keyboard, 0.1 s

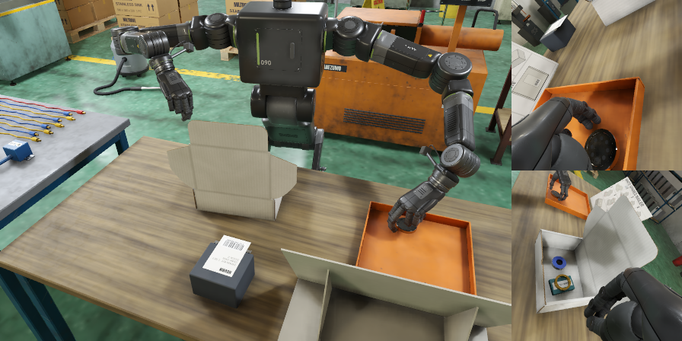R -234 532 1033, 0 100 0, 60 0 -80, 0, tips 14 42 124, 23 50 125, 6 51 125, -10 41 60, -21 41 55. L 398 759 779, 0 100 0, 95 0 31, 73, tips 15 -3 124, 24 -90 126, 6 -91 125, -10 -40 66, -21 -39 60. Base. Camera 778, -2 59 81, 100 4 0

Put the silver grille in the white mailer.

L> x3 thumb 0 -3 0 index 0 1 0 middle 0 2 0
